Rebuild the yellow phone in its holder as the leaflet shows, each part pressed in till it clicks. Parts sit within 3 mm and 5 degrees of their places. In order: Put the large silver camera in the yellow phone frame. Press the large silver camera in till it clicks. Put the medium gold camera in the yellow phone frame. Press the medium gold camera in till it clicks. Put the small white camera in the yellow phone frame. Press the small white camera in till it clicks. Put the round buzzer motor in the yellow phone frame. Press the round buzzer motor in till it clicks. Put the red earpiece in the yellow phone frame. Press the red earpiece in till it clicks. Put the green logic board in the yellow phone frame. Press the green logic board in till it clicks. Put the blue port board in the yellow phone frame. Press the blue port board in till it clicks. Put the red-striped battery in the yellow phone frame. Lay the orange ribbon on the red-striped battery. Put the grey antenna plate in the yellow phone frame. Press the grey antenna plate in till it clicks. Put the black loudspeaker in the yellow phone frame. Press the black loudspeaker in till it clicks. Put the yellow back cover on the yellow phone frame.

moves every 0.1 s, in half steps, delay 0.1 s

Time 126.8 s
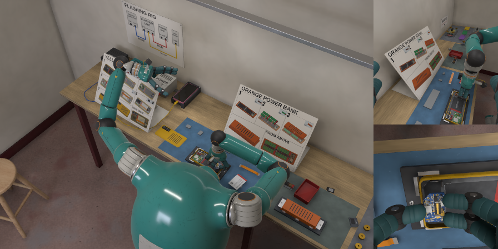C549 R529897519500600502421499561017t500481630i512515631m488515631e590848476 L474800570593529477475504403126t500575645i512426647m488426647e399838537

hold
hold
hold
R499504497
R499508494
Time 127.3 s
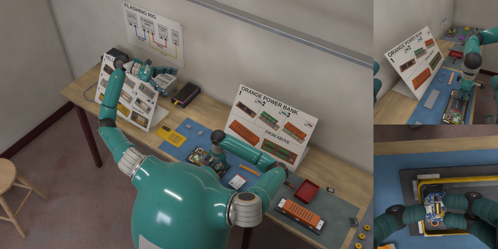C549 R529898519500600500420500561017t500481630i512515631m488515631e589849476 L474800570593529477475504403126t500575645i512426647m488426647e399838537

R501510496
R501510498
R500510500500498500500
R500510500
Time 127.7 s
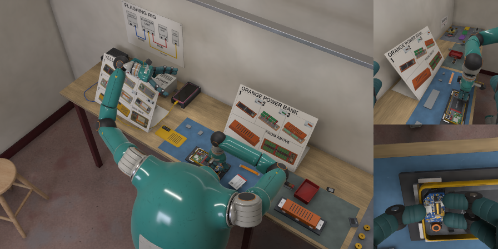C549 R529901518500600500420500560017t500481630i512515631m488515631e589850476 L474800570593529477475504403126t500575645i512426647m488426647e399838537

R500512500
R500500500
hold
hold
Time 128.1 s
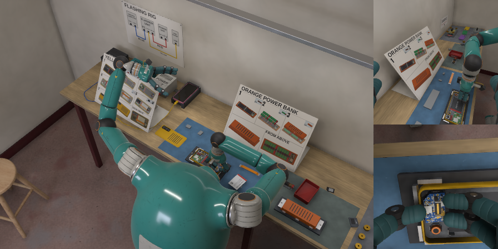C549 R529901518500600500420500560017t500481629i512515631m488515631e589850476 L474800570593529477475504403126t500575645i512426647m488426647e399838537

hold
hold
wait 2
R501500498500502500500t500504499m500496499
Rt500501499i500498499m500499499
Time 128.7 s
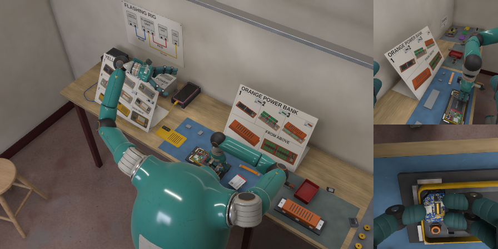C549 R529901518500600500420500560017t500481629i512515631m488515631e589850475 L474800570593529477475504403126t500575645i512426647m488426647e399838537

Rt500499500i500501500m500501500
R500500500t500498500i500503500m500503500
Rt500496500i500504500m500504500
Rt500497500i500505500m500505500
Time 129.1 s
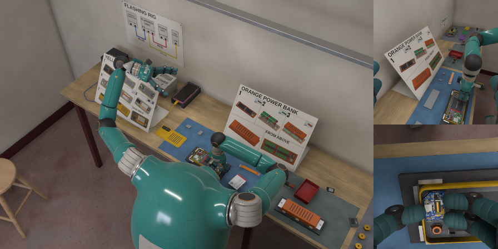C549 R529901518500600500420500561018t500480629i512516631m488516631e589850475 L474800570593529477475504403126t500575645i512426647m488426647e399838537

Rt500499500
Rm500502500
hold
hold
hold
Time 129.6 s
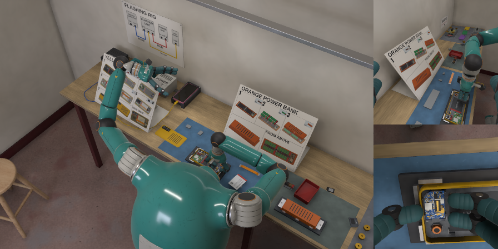C549 R529901518500600500420500561025t500478629i512521631m488521631e589850475 L474800570593529477475504403126t500575645i512426647m488426647e399838537

hold
R504492501508498496500
R509484501517496489500
R516484501528492480500
R521490502536488474500
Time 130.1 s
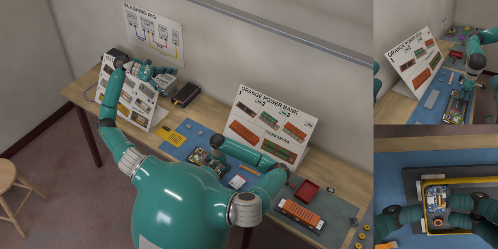C549 R531899518508599513418500558025t500478629i512521631m488521631e591848475 L474800570593529477475504403126t500575645i512426647m488426647e399838537

R519494500535490475500
R514498500527492482500
R509508501517496489500
R503520499505498496500
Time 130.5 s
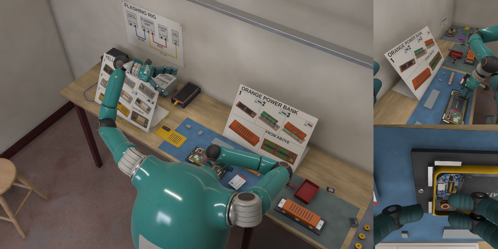C549 R534898519520592532415500553025t500478629i512521631m488521631e592846475 L474800570593529477475504403126t500575645i512426647m488426647e399838537

R500522500
R500518500
R501518498
R502522497
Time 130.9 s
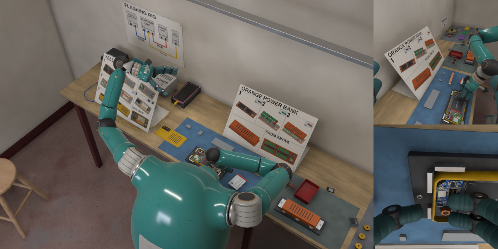C549 R534901519520592534415500552025t500478629i512519628m488521631e592848474 L474800570593529477475504403126t500575645i512426647m488426647e399838537

R502520497
R503516495498500499500i500503505
Ri500503506
Ri500504507
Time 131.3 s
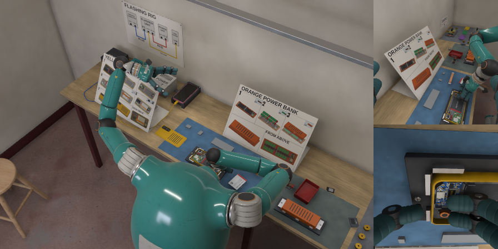C549 R534902520519592534415498552024t500478629i512519627m488521631e593849474 L474800570593529477475504403126t500575645i512426647m488426647e399838537

hold
Ri500505508
R504512493t500497500i500509508m500503500
R511494491494502498500i500510508
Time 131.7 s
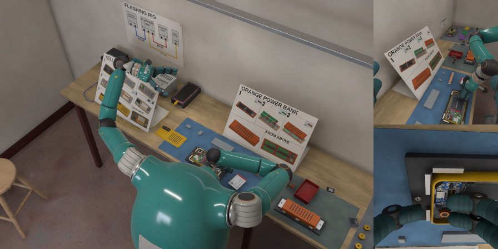C549 R534901519519592534415498552025t500478629i512519628m488521631e593848474 L474800570593529477475504403126t500575645i512426647m488426647e399838537

R520474487491506503500t500496500i500512508m500504500
R537458481486510510500t500495500i500513505m500505500
R548452471480514516500t500498500i500502498m500502499e548462474
R546468459477518516500t500494501i500502496m500506500e551468466
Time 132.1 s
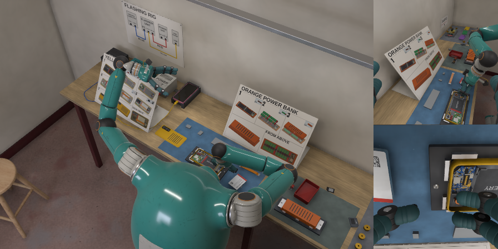C549 R541894515514596523419498559039t500473629i512532635m488526631e600844470 L474800570593529477475504403126t500575645i512426647m488426647e399838537

R540484450477518516500t500495500i500500495
R539504449477516516500t500493503i500504500m500508503
R536518452480514513500
R530530462482512510500
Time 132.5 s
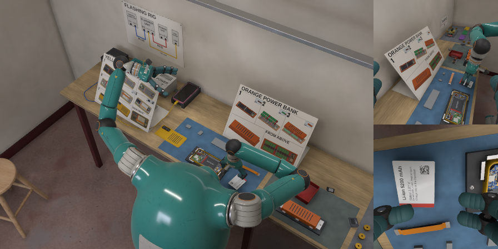C549 R549893505506600508426499568049t500467631i512533632m488532632e607842463 L474800570593529477475504403126t500575645i512426647m488426647e399838537

R521532476486510507500
R512520489492506504500
hold
R500502500
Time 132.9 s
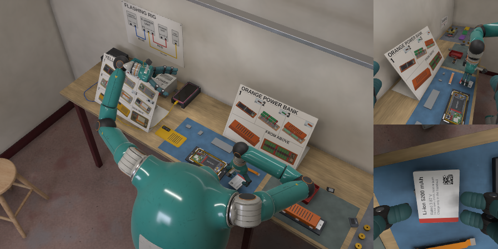C549 R553898500501600499430501572052t500465633i512534633m488534633e611845456 L474800570593529477475504403126t500575645i512426647m488426647e399838537

hold
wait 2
R499510502
R496518502502500501500
R497520501
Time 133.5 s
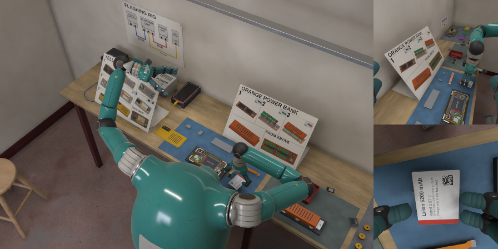C549 R552900500501600500430501572052t500465633i512534633m488534633e611846455 L474800570593529477475504403126t500575645i512426647m488426647e399838537

R500516500
R500510500
hold
hold
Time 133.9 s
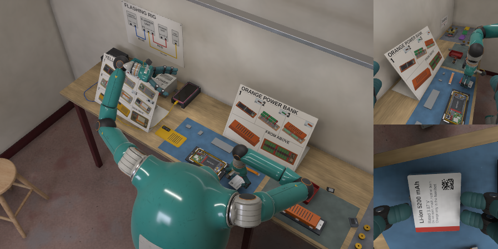C549 R552902500501600500430501572052t500465633i512534633m488534633e610847455 L474800570593529477475504403126t500575645i512426647m488426647e399838537

hold
R500502500501498503500
R499506502
R500506500
R500504500
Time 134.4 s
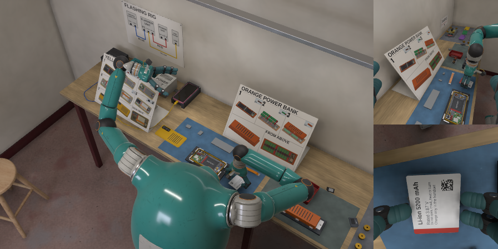C549 R552903500500600500430500571052t500465633i512534633m488534633e611848454 L474800570593529477475504403126t500575645i512426647m488426647e399838537

hold
R500502500t500501498i500498497m500497497
Rt500503499i500498500m500498500
Rt500504498i500497500m500497500
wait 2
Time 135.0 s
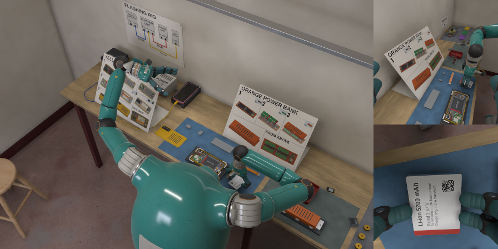C549 R552903500500600500430500571049t500467631i512532633m488532633e611848454 L474800570593529477475504403126t500575645i512426647m488426647e399838537

Ri500498499m500498499
hold
hold
hold
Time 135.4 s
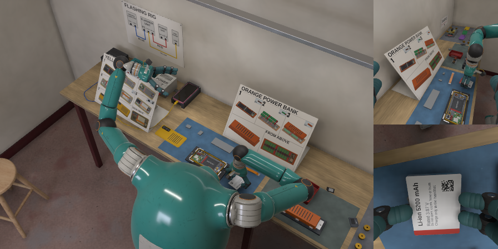C549 R552903500499600500430500571048t500467631i512532632m488532632e611848454 L474800570593529477475504403126t500575645i512426647m488426647e399838537

R500500500
Rt500504499i500498500
Rm500498500
Rt500505498i500497499m500497499
Rt500505498i500496499
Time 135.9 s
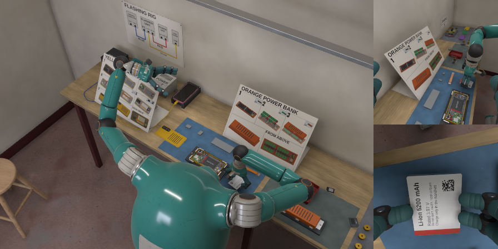C549 R552903500500600500430500571048t500467630i512532632m488532632e611848454 L474800570593529477475504403126t500575645i512426647m488426647e399838537

R500498500t500506498m500496499
Ri500495499m500495499
hold
Ri500495498
hold
R500496500500498500500
